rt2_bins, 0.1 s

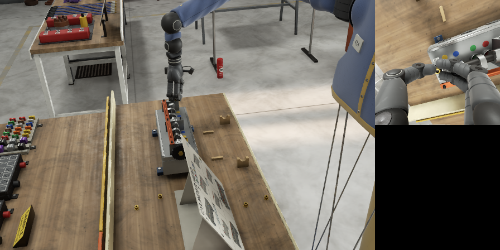R 676 -615 172, 0 0 -100, 43 90 0, 1, tips 0 -14 159, 15 5 157, -15 14 160. Base. Camera 873 1090 1081, -12 -84 -52, -98 17 -5

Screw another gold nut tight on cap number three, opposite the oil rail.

0 129 129 128 127 127 92 255 128 128 128 128 128 128 128 128 128 128 128 128
